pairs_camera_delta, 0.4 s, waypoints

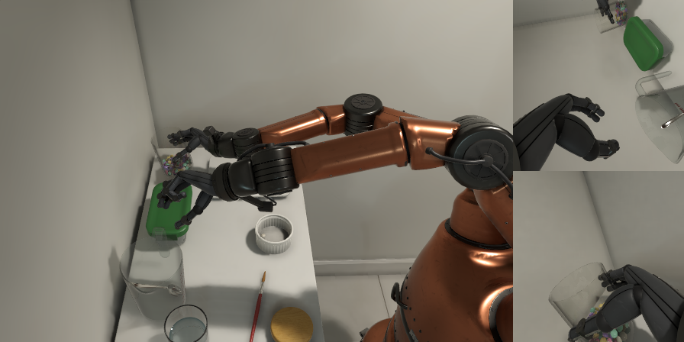R -220 -61 1180, -90 42 8, -24 -65 72, 81, tips 12 -8 104, 17 88 104, 3 84 105, -11 84 103. L -152 76 804, -67 73 12, 59 62 -52, 41, tips 13 -13 104, 20 -66 105, 6 -66 105, -8 -34 55. Camera 851, 0 -74 -68

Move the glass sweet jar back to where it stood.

R: position x=-29 y=+10 z=+13 rotation rx=+0.4 ry=+1.4 rz=+1.1 grip=-14 thumb thumb_x=+4 thumb_y=+44 thumb_z=-1 index index_x=+0 index_y=-23 index_z=+3 middle middle_x=+1 middle_y=-7 middle_z=+0 ring ring_x=+0 ring_y=-5 ring_z=+1 | L: position x=+1 y=+0 z=+0 grip=+1 thumb thumb_x=+0 thumb_y=+0 thumb_z=+0 index index_x=+0 index_y=+0 index_z=+0 middle middle_x=+0 middle_y=+0 middle_z=+0 ring ring_x=+0 ring_y=+0 ring_z=+0
